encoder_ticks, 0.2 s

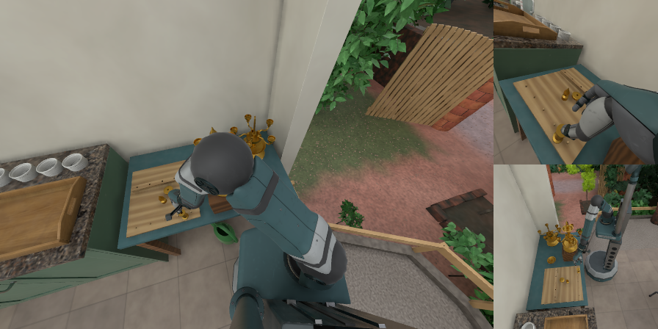R joints -66 39 120 -19 31, 249 509 169, -23 24 -94, 74 67 -1, 20, tips 15 22 125, 15 71 125, 7 44 74. Torso joints 715. Base. Head 3 56. Camera 11 177 895, 56 3 -83, 5 -100 0
1292,2491,3412,1826,2401,20,15,22,125,15,71,125,7,44,74,715,0,0,2048,2082,2686

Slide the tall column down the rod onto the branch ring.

1296,2582,3372,1769,2400,20,16,22,125,15,70,125,7,44,74,715,0,0,2048,2082,2686
